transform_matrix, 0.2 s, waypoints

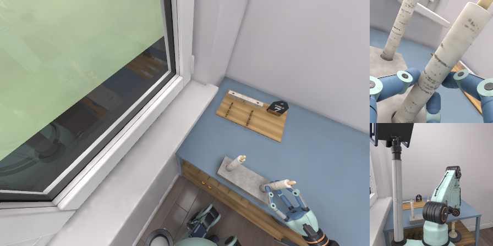R 308 109 107, 13 99 -3, 99 -13 -1, 25, tips 0 -23 147, 15 12 145, -15 12 145. Base. Head 54 60. Camera 17 264 656, 29 40 -87, 81 -59 0
matrix: 0.012 0.991 0.133 0.308 0.024 -0.134 0.991 0.109 1.000 -0.009 -0.025 0.107; gripper: 0.025; thumb: 0.000 -0.023 0.147; index: 0.015 0.012 0.145; middle: -0.015 0.012 0.145
base: 0.000 0.000 0.000
head: 0.943 1.050

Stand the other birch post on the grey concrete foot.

matrix: 0.012 0.991 0.134 0.309 0.025 -0.134 0.991 0.109 1.000 -0.009 -0.026 0.107; thumb: 0.000 -0.024 0.147; index: 0.016 0.013 0.145; middle: -0.016 0.013 0.145
